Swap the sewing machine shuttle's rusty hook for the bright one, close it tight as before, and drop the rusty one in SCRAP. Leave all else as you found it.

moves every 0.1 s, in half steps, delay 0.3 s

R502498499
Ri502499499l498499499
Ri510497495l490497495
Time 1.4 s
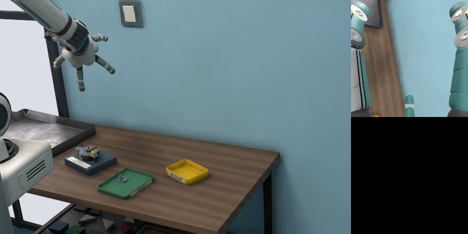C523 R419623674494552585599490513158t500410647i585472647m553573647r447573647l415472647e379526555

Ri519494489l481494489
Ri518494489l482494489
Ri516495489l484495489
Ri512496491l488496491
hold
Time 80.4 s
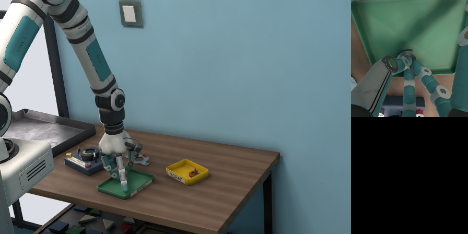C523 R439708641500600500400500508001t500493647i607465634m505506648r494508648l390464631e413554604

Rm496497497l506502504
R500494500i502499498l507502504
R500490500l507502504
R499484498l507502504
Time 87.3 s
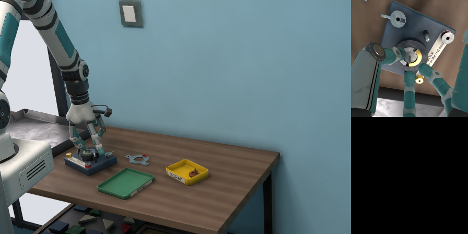C523 R412694675503600503401503484032t500476646i612464630m514520647r486519646l388464630e393551611

R544494500501598504500t500493500
R544498500500598503500
R545500501501598502500
R547504500501598502500
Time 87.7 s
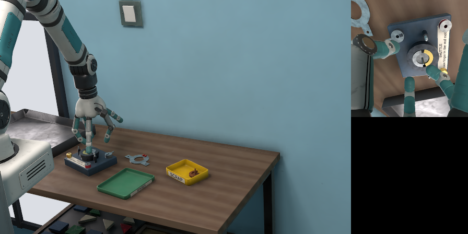C523 R419690676502600502410501544059t500462646i612464630m522530647r478530646l387464629e396551610

R550506500501598502500
R550510500500598503500
R552516501500598503500
R555522501500598500500
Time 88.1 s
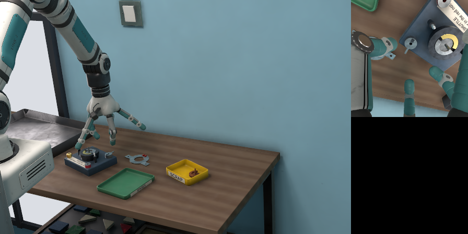C523 R429691676501600501463499593067t500459646i612464630m524534646r475534646l387464629e401553611

R555530501500590500500
R555536501500574500500
R547536500500554500500
R533532499500532500500
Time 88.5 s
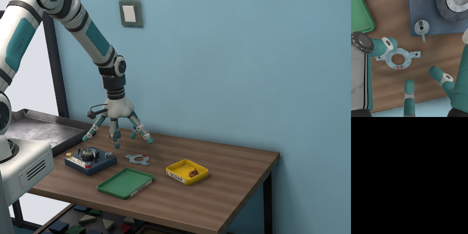C523 R440694677501600500535500594067t500459646i612464630m524534646r475534646l387464629e408559613

R520522499500516500500
hold
hold
hold
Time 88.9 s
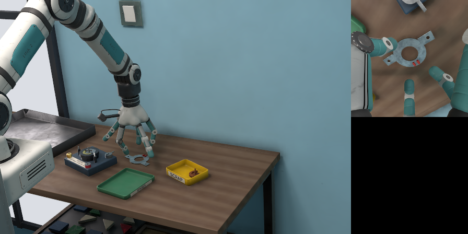C523 R450702677500600499570501571067t500459646i612464630m524534646r475534646l387464629e414566616

hold
hold
R499498498
hold
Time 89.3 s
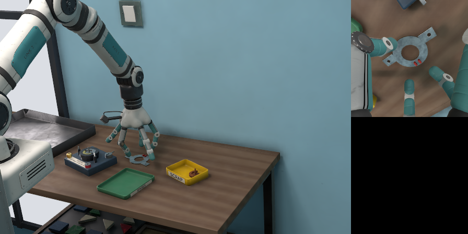C523 R451703677500600499572500569067t500459646i612464630m524534646r475534646l387464629e415568616

R499498498
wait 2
R502514499
R502530499503498500500
R500534500
R500526500
hold
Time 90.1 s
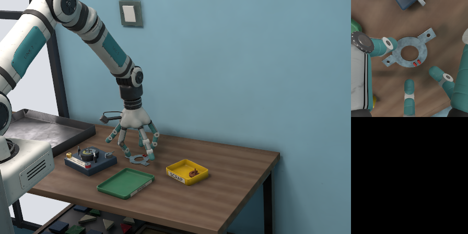C523 R451705677500600499572500569067t500459646i612464630m524534646r475534646l387464629e415568617

R500502497
hold
hold
Rt500501500m499499500r501499500
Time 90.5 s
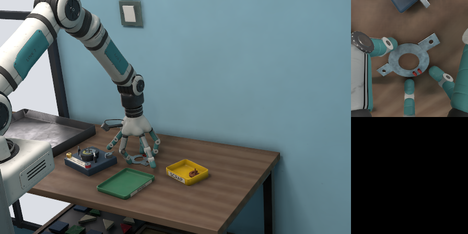C523 R451710678500600500571500570067t500459646i612464630m524534646r475534646l387464629e416572619

Rt500505500m497496500r503496500
Rt500508500m495493500r505494500
Rt500510500m494491500r506492500
Rt500501500m500499500r501500500l501500501
Rt500506498i499500500m497495498r503496498l503501503
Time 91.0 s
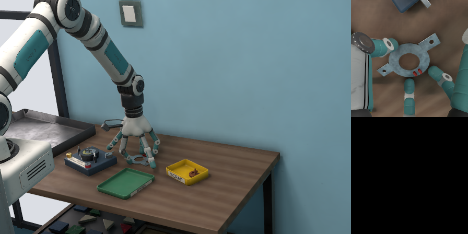C523 R451711678500600501571500570062t500461646i612464630m523532646r477532646l387464629e416572618

Rt500507498i497501503m496495498r504495498l506502505
Rt500508498i496501504m495494498r504494498l506502505
Rt500508498i496501503m495494498r505494498l506502505
Rt500508497i496501503m495493497r505493498l506502505
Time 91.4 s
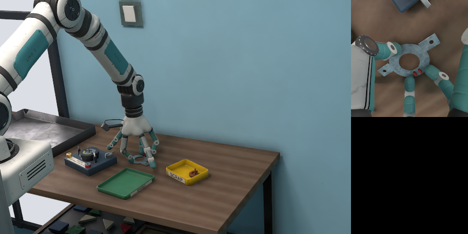C523 R451710678500600501571500570050t500468646i610464632m520527646r480527646l388464630e416572618

Rt500509496i496502503m495492497r506492497l506502505
R500498497t500510496i494502504m494492497l506502504
R500490497t500511495i494502504m493491496r506491496l506502504
R500480497i494502504l506502503
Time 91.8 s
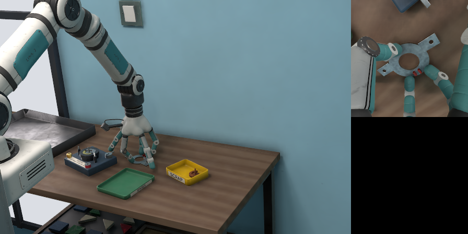C523 R451710678500600500571500570049t500469646i605466636m519527646r480527646l396466636e416572618

R500470500i493502504l506502504
R497466500i494502504l506502503
R483462498i495502503l506502503
R465460495i496501502l504501502
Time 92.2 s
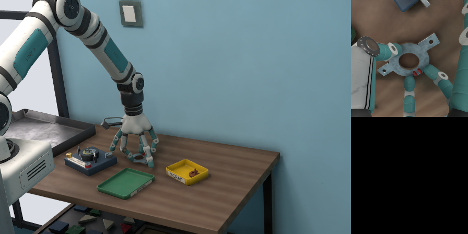C523 R451708677500600500571500570049t500468646i598468640m519526647r480527646l403469641e416571618

R435458494i498501501l503501501
R411458493500502500500
R397462494i498501501
R393466493
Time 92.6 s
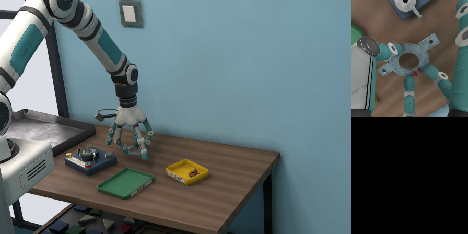C523 R446700677500600501572499570049t500468646i592470644m519526647r480527646l409471644e413565615

R400474492498500501500
R411480493
R434488495
R458492496
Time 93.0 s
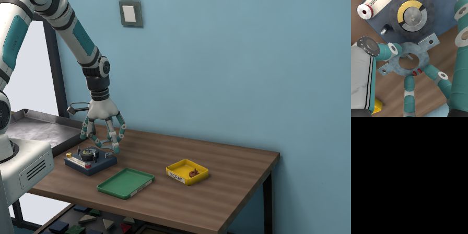C523 R424693676501600501572499569049t500468646i590471645m519526647r480527646l411471645e401555612

R481496495
hold
hold
hold
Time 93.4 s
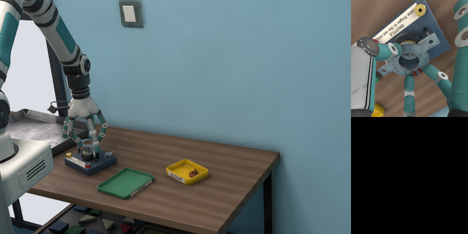C523 R411691676500600500572500569049t500468646i590471645m519526647r480527646l411471645e393551611

hold
R502506499
R502514499500502500500
R502516499
R502514499
R500514497
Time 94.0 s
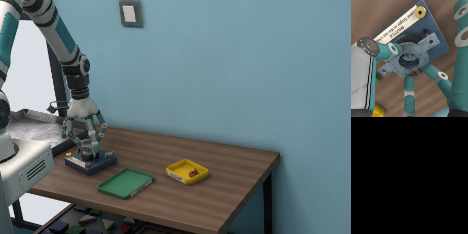C523 R411691675500600500572500569049t500468646i590471645m519526647r480527646l411471645e393551611

R500514497
R500514497
R502512499
R502506499
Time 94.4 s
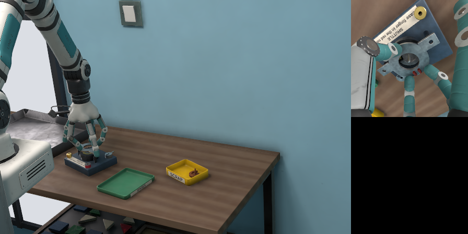C523 R411695676500600500573500569049t500468646i590471645m519526647r480527646l411471645e394553613

hold
R500498497
hold
Ri499500500
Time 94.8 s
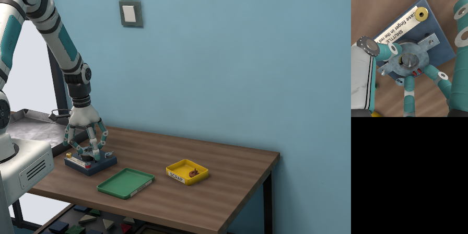C523 R411698676500600500573500569049t500468646i590471645m519526646r480527646l411471645e394555615

Rt500507497i505498497m496495497r504495497l494498497
Rt500498499i513496492m501501499r500501499l484495491
Rt500493500i517494489m504505500r497505500l481494488
Rt500492501i516495489m505506501r496506501l485495489
Ri513496490m504505501r497505501l489496491
hold
